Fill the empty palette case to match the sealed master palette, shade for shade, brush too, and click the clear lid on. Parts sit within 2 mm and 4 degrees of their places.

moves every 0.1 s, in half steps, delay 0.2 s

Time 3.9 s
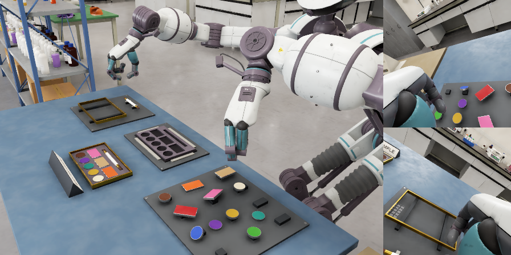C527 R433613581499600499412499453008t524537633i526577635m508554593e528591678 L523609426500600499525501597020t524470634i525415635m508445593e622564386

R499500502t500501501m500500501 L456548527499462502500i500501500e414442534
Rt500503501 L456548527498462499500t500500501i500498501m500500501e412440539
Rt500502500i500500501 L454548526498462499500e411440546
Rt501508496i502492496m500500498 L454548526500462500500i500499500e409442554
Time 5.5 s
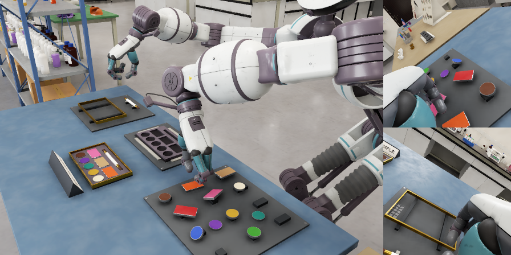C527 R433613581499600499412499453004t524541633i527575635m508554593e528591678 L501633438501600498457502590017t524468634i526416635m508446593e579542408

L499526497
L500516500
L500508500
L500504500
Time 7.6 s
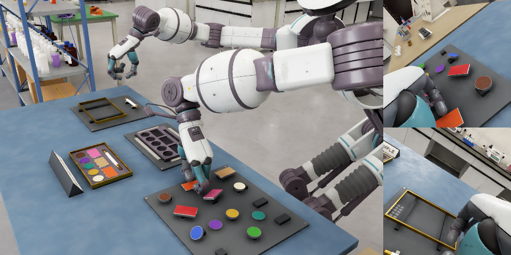C527 R433613581499600499412499453004t524541633i527575635m508554593e528591678 L501638437501600498456502590012t524465634i526421636m508445583e578544408

L500490500
L500480500
L500470500m500499498
L498468508500506500500
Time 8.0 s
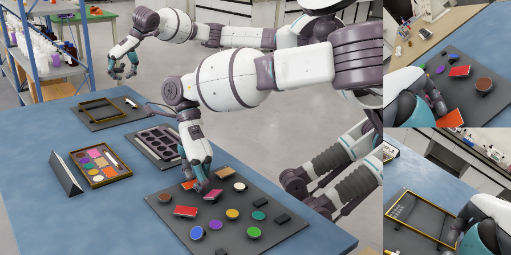C527 R433613581499600499412499453004t524541633i527575635m508554593e528591678 L501636437501600498456502590012t524465634i526421636m509445580e579543408

L496474518500518500500e507490499
L492482530500530500500e501494503
L489484537500536500500
L486484542500538500500
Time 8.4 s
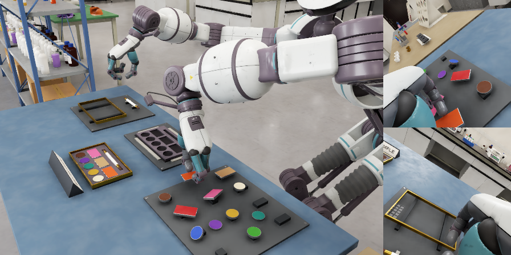C527 R433613581499600499412499453004t524541633i527575635m508554593e528591678 L500631440501600498466502594012t524465634i526421636m509444578e580541408

L487484545500538500500
L487490545500538500500
L487492545500538500500
L486494547500538500500
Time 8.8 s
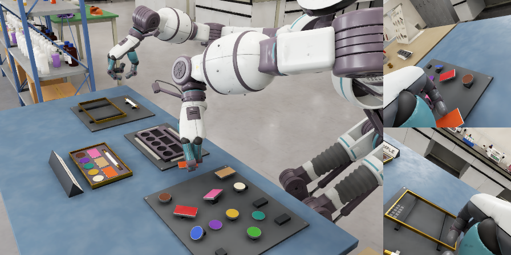C527 R433613581499600499412499453004t524541633i527575635m508554593e528591678 L497628449501600498493502600012t524465634i526421636m509444578e579538410

L486496547502538501500
L486498547502538501500e497502501
L486500547502540501500
L487502545502540501500
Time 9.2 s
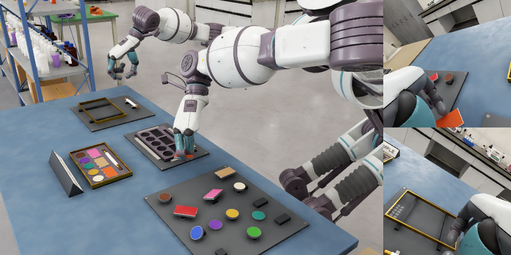C527 R433613581499600499412499453004t524541633i527575635m508554593e528591678 L494627460500600498524502597012t524465634i526421636m509444578e578536412

L487504545501538503500
L486506547501538503500
L486508547502538501500
L487510545502538501500
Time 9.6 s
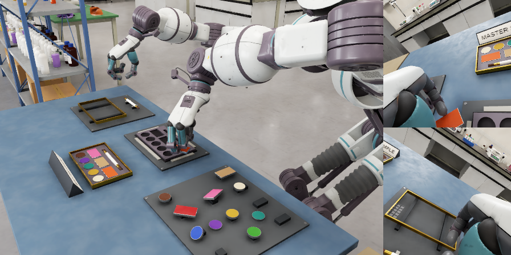C527 R433613581499600499412499453004t524541633i527575635m508554593e528591678 L492628468499600498547502588012t524465634i526421636m509444578e577536413

L485514544502538501500
L487516540502538501500
L489518537500538500500e500516491
L492518530502536501500
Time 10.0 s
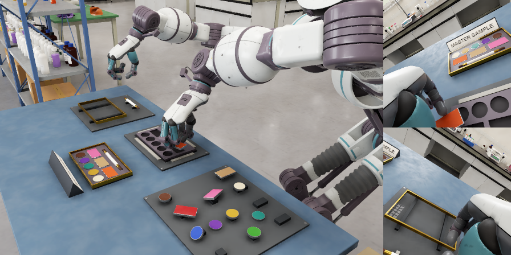C527 R433613581499600499412499453004t524541633i527575635m508554593e528591678 L489630477499600498569502573012t524465634i526421636m509444578e575536414

L494518522502530501500
L497510512502520501500
hold
L500502500t501494499i501505499
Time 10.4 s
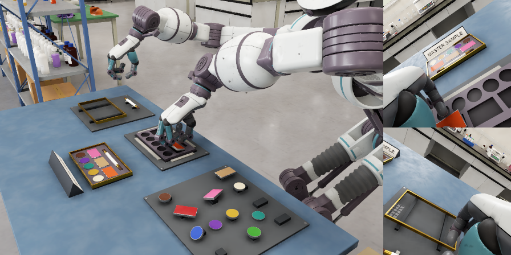C527 R433613581499600499412499453004t524541633i527575635m508554593e528591678 L487634482499600498583502556000t525453629i528432630m509444578e576539412

Lt499509505i499494506m499501515
Lt499506505i499498506
Lt498502504i499500504
Lt499495501i500504501
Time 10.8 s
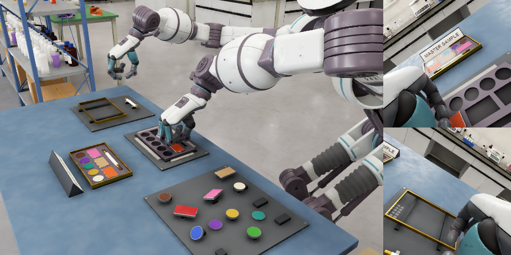C527 R433613581499600499412499453004t524541633i527575635m508554593e528591678 L487634482498600499583502556000t525457632i528431635m508446590e576539412

Lt500498500i500498500
Lt500503500i499493500
Lt500508500i498489499
Lt500510500i498489499
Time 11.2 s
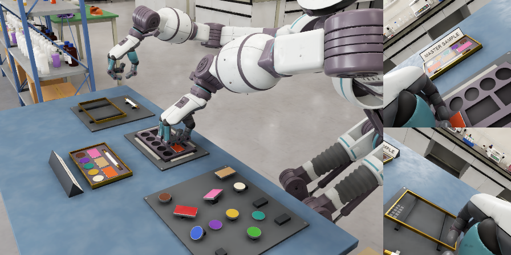C527 R433613581499600499412499453004t524541633i527575635m508554593e528591678 L487634482498600499583502556000t524455633i527430636m508445593e576539412

Lt500510500i499490500
Lt500507500
hold
hold
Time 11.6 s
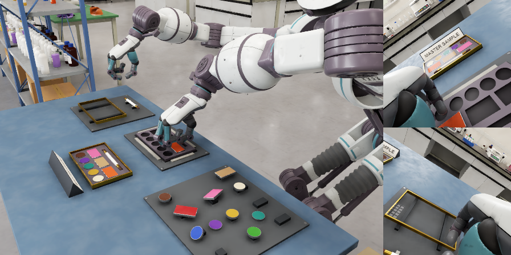C527 R433613581499600499412499453004t524541633i527575635m508554593e528591678 L487634482498600499583502556015t524466633i526417635m508445593e576539412

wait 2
L503504504
L506510505
L505512504
L502512501
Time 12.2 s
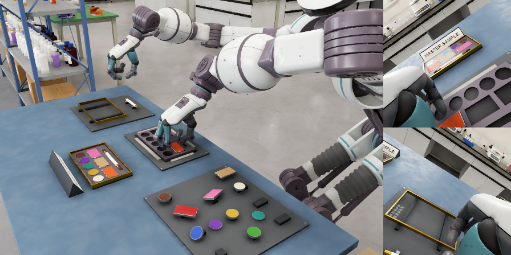C527 R433613581499600499412499453004t524541633i527575635m508554593e528591678 L488635483498600499583502556016t524467633i526416635m508445593e576539412

L500508500
L500508500
hold
hold
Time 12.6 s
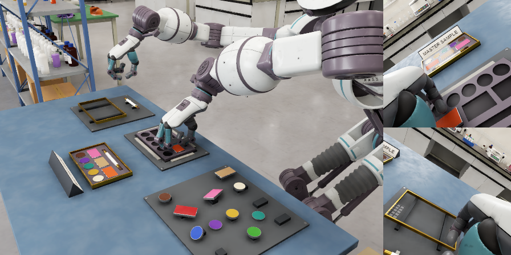C527 R433613581499600499412499453004t524541633i527575635m508554593e528591678 L488637483498600499583502556016t524467633i526416635m508445593e575540412

hold
Lt500498500i500502500
L498500499t500495500i500505500
hold
Li501505500
Lt500500499i500503499m500500499
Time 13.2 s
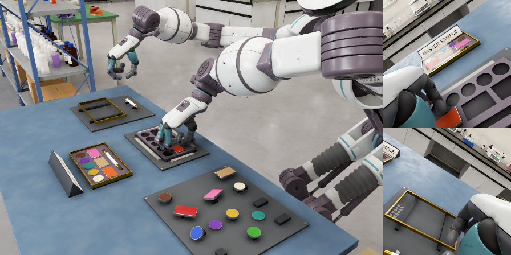C527 R433613581499600499412499453004t524541633i527575635m508554593e528591678 L488637483498600499583502556012t524465633i526419636m508445593e575540412

Lt501495497i501508496m500500497
Lt501489495i502512494m500501496
Lt502487495i503513494m500500496
Lt502485494i503514494m500500496
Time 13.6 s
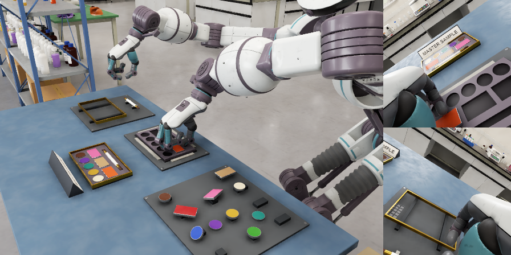C527 R433613581499600499412499453004t524541633i527575635m508554593e528591678 L488637483498600499583502556012t524465633i526421635m508446590e575540412

L501500498m501500496
L502500496500498500500m501500496
Lm500500496
hold
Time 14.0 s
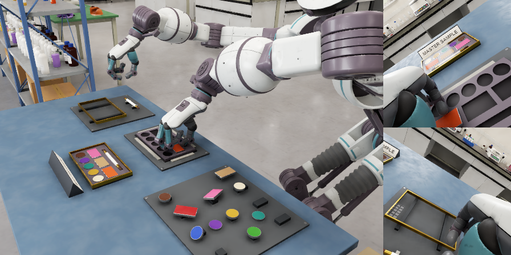C527 R433613581499600499412499453004t524541633i527575635m508554593e528591678 L488637483498600499583502556011t524465634i527421636m509446585e575540412

Lm500500496
hold
hold
L500500500497498496500m500499498
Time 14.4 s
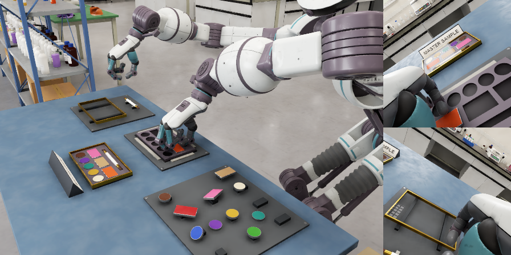C527 R433613581499600499412499453004t524541633i527575635m508554593e528591678 L488637482498600499582502557011t524465634i527421636m509445581e575540412

L500500500494496495500
L499500502494498495500
hold
hold
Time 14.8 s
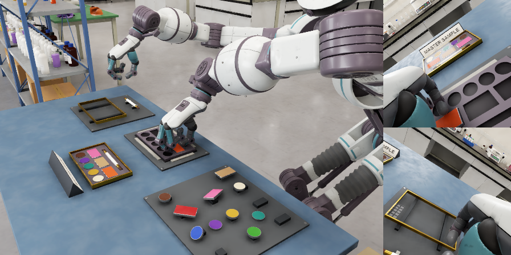C527 R433613581499600499412499453004t524541633i527575635m508554593e528591678 L488637482501600496582501558012t524465634i527421636m509445579e573539414

hold
Lt501492497i501507497
Lt500499500i500501500
Lt500501500i500499500
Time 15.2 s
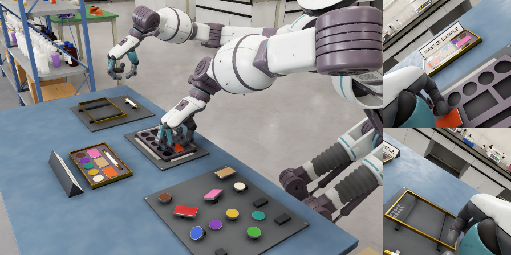C527 R433613581499600499412499453004t524541633i527575635m508554593e528591678 L488637482502600496582501558012t524465634i527421636m509444579e573538414

hold
Lt500502500i500498500
Lt500502500i500498500
Lt500502500i500497500
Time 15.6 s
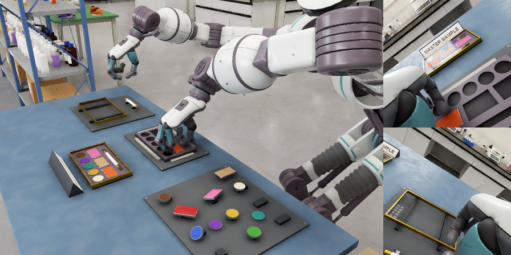C527 R433613581499600499412499453004t524541633i527575635m508554593e528591678 L488637482502600496582501558015t524467634i527420636m509444579e573538414

hold
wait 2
L500488500i499499500
L501478498
L505474494500512500500i499498500m500501505
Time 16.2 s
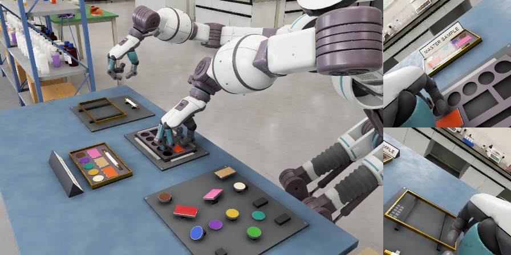C527 R433613581499600499412499453004t524541633i527575635m508554593e528591678 L488635482502600496582501558017t524468634i527417636m509444579e573538414

L513480486500524500500m500500507
L520482477500534500500m500500507
L526482470502538501500m500500507
L527482467503538499500m500500506
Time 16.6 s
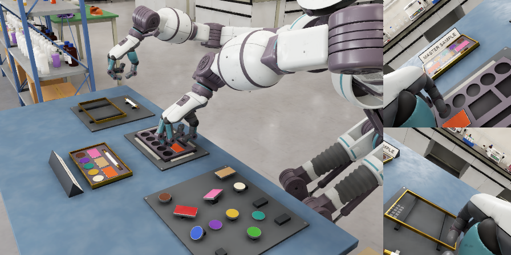C527 R433613581499600499412499453004t524541633i527575635m508554593e528591678 L491631479501600495591501542017t524468634i526415636m509445586e581538409

L530486466503538499500m500501505e585532444
L530488466503540499500
L530492466503540499500m500500502
L530492466503538499500
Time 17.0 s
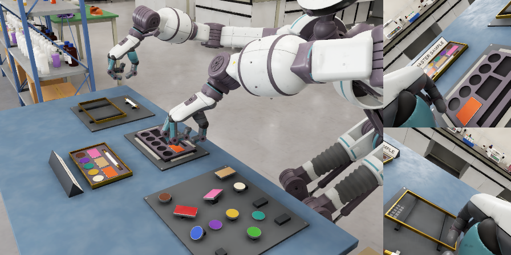C527 R433613581499600499412499453004t524541633i527575635m508554593e528591678 L496629473500600496598501519017t524468634i526415636m509446592e598543398

L531496464503538499500
L531496464503540499500
L531498464503540499500
L530500466503538499500
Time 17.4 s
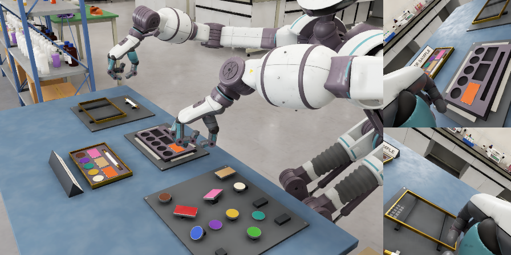C527 R433613581499600499412499453004t524541633i527575635m508554593e528591678 L503627465499600497599501487017t524468634i526415636m509445593e615550390

L530504466501538498500
L530504466501540498500
L530506466504540497500
L531508464504540497500
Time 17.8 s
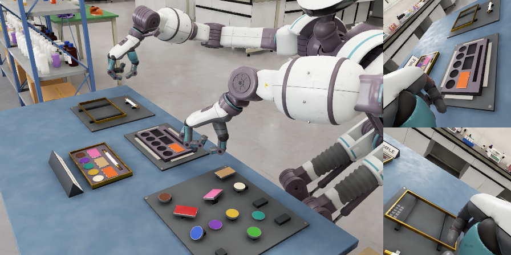C527 R433613581499600499412499453004t524541633i527575635m508554593e528591678 L510628459498600498592501460017t524468634i526415636m509445593e627559386

L530510466502540496500
L529512468501540498500
L528514469501540498500
L526518470502538496500
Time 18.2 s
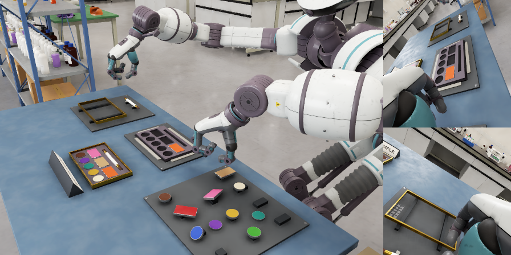C527 R433613581499600499412499453004t524541633i527575635m508554593e528591678 L515629453498600500579502439017t524468634i526415636m509445593e636566384

L522518473502538496500
L516516481502534496500
L511512487501526498500
L507508495501516498500
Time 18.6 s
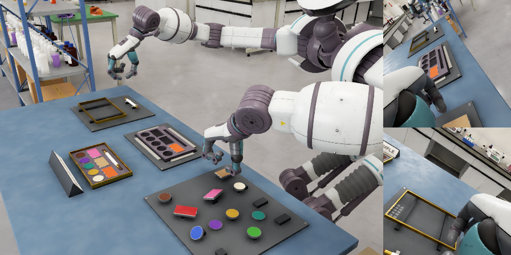C527 R433613581499600499412499453004t524541633i527575635m508554593e528591678 L519632447498600501561502421017t524468634i526415636m509445593e638569383

hold
hold
hold
L502504505
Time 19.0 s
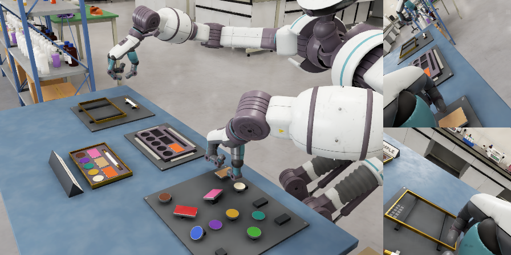C527 R433613581499600499412499453004t524541633i527575635m508554593e528591678 L520634446499600502555502417017t524468634i526415636m509445593e637569384

L504506511
L504510511
L502510505
L500510500
L500508500
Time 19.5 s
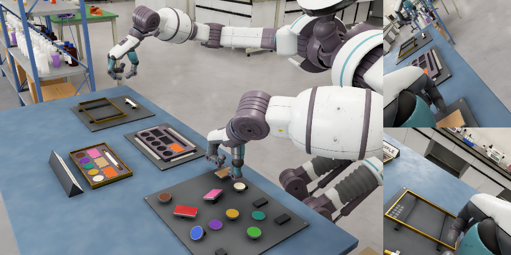C527 R433613581499600499412499453004t524541633i527575635m508554593e528591678 L521635448499600502555502417017t524468634i526415636m509445593e637569384

L500506500
hold
hold
hold
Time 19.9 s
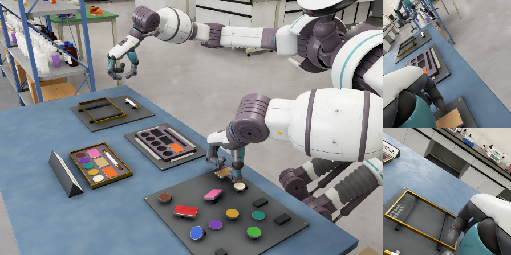C527 R433613581499600499412499453004t524541633i527575635m508554593e528591678 L521636448499600502555502417017t524468634i526415636m509445593e637569384

Lt500496500i500504500
Lt500495500i500506500
hold
Li500506500
Lt500500498i500503498
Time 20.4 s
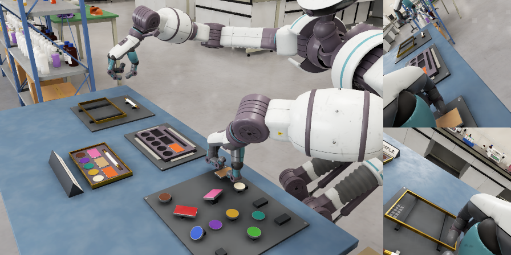C527 R433613581499600499412499453004t524541633i527575635m508554593e528591678 L521636448499600502555502417012t524465634i526420636m509445593e637569384

Lt501495497i502508496m500500497
Lt501488495i502511494m500501496
Lt501486494i502512494m500501496
Lt501485494i502514494m500500496
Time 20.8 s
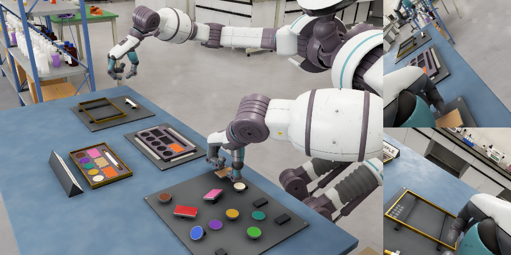C527 R433613581499600499412499453004t524541633i527575635m508554593e528591678 L521636448499600502555502417012t524466634i526421635m509446590e637569384

Lm500500496
Lm500500496
Lm500500496
hold
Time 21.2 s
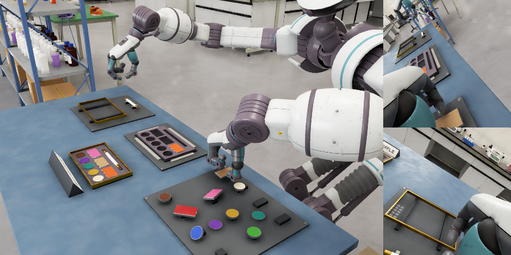C527 R433613581499600499412499453004t524541633i527575635m508554593e528591678 L521636448499600502555502417012t524466634i526422636m509446585e637569384

L500496500m500500496
L500490500
L500484500
L500484500m500499498
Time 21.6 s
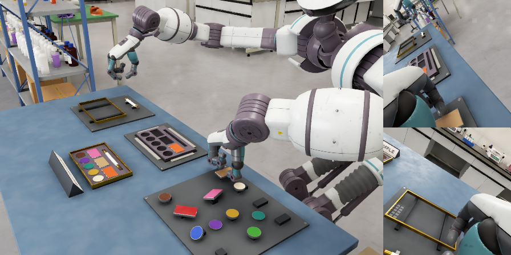C527 R433613581499600499412499453004t524541633i527575635m508554593e528591678 L521635448499600502555502417012t524466634i526422636m509446581e637569384

L495482506498494499500
L485482517498482499500e491498500
L475482528500470500500e488494501
L469486536500464500500e480480504
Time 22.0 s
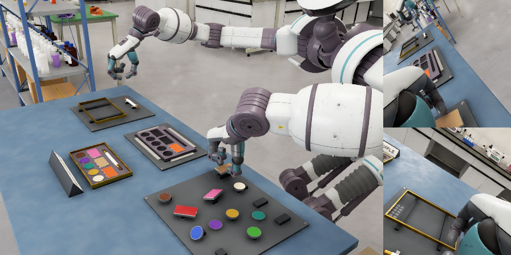C527 R433613581499600499412499453004t524541633i527575635m508554593e528591678 L520632449499600501560501420012t524466634i526422636m509445579e636568384

L465486541499460502500
L463488544499460502500
L460488545501460503500
L463492544501460503500
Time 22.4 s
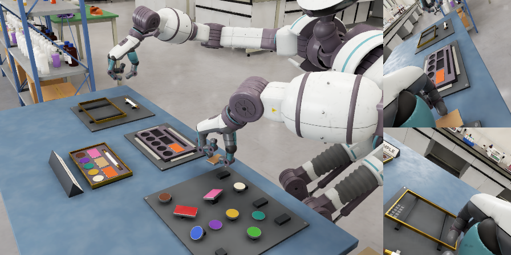C527 R433613581499600499412499453004t524541633i527575635m508554593e528591678 L512629458500600501581501441012t524466634i526422636m509445579e631563385

L463496544499460502500e448460515
L462496546499460502500e442458518
L460498545499460502500
L461500543498460504500
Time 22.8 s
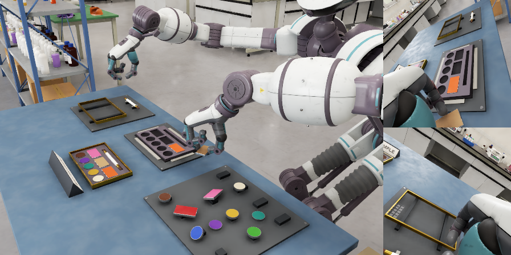C527 R433612581499600499412499453004t524541633i527575635m508554593e528591678 L505628466500600501593501463012t524466634i526422636m509445579e620554388

L460502545498460504500
L462502546499460502500
L462504546499460502500
L461506543499460502500
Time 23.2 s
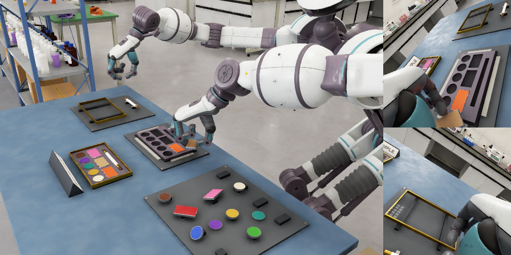C527 R433613581499600499412499453004t524541633i527575635m508554593e528591678 L497628475499600500599501490012t524466634i526422636m509445579e605544395

L461508543499460502500e415476547
L463508544499460502500
L463512544499462502500
L463514544499462502500
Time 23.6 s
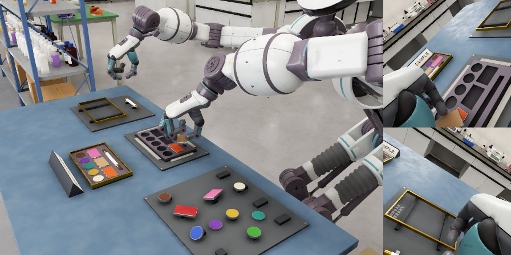C527 R433613581499600499412499453004t524541633i527575635m508554593e528591678 L489630484499600500598501518012t524466634i526422636m509445579e587538405

L466516541499460502500
L471518537499460502500e422512555
L474516530499464502500e433538536
L481516520498470499500e445554522
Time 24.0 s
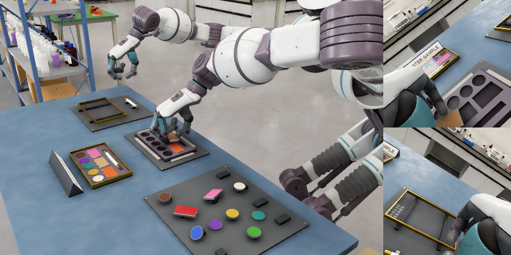C527 R433613582499600499412499453004t524541633i527575635m508554593e528591678 L482633493498600500588502548012t524466634i526422636m509445579e571536417

L488510512498480499500e465538512
Le484520506
hold
L502500501
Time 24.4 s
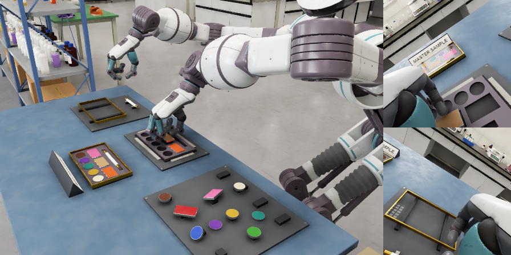C527 R433613581499600499412499453004t524541633i527575635m508554593e528591678 L479635495499600499581501558012t524466634i526422636m509445579e563544420

hold
L500502500502500501500
L499504497508500502500
L499504497511500501500
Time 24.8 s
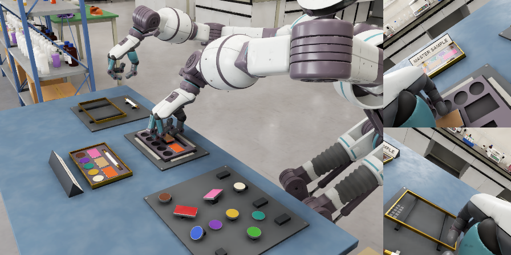C527 R433613581499600499412499453004t524541633i527575635m508554593e528591678 L480635496498600500581501558012t524466634i526422636m509445579e563544420

hold
hold
Lt502484493m500499500
hold
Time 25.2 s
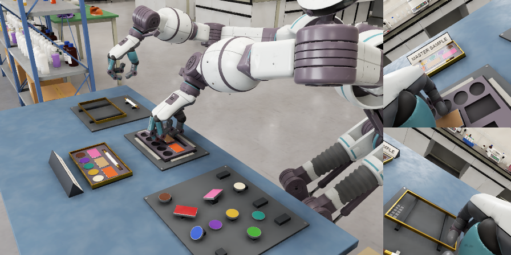C527 R433613581499600499412499453004t524541633i527575635m508554593e528591678 L479636495498600504581499558012t524466634i526422636m509445579e565546418

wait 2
L500502500
L500506500
L500508500
hold
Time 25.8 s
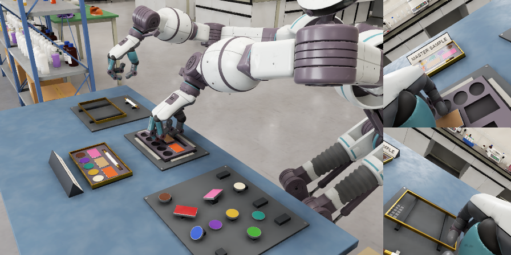C527 R433613581499600499412499453004t524541633i527575635m508554593e528591678 L479636495498600504581499558012t524466634i526422636m509444579e565546418

L500502500
hold
hold
Lt501492497i501507497
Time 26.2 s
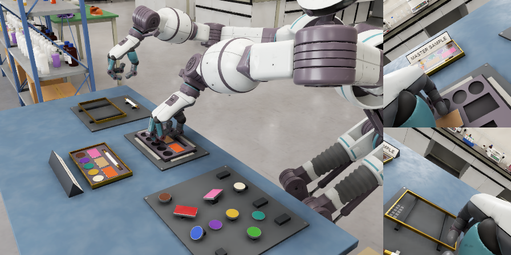C527 R433613581499600499412499453004t524541633i527575635m508554593e528591678 L479637495498600504581499558012t524466634i526422636m509444579e564546418

Lt501500500i500501500
Lt500501500i500499500
hold
Lt500502500i500498500
Lt500503500i500495500m500501505
Lt500501499m500500507
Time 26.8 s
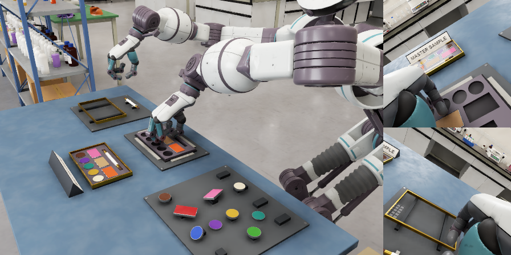C527 R433613581499600499412499453004t524541633i527575635m508554593e528591678 L479637495498600504581499558014t524467634i526421636m509444579e564546418

Lt500499499m500500507
Li500500499m500500507
Lm500501506
Lm500501505
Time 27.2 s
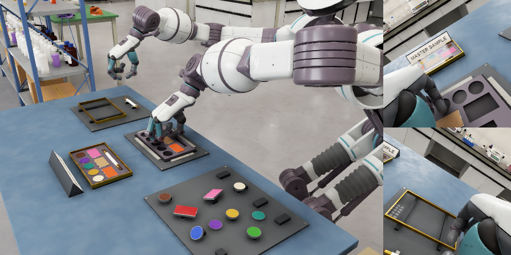C527 R433613581499600499412499453004t524541633i527575635m508554593e528591678 L479637495498600504581499558016t524467633i526416636m509445587e564546418

hold
hold
L500490500t500501500i499499500
L501478498500502500500
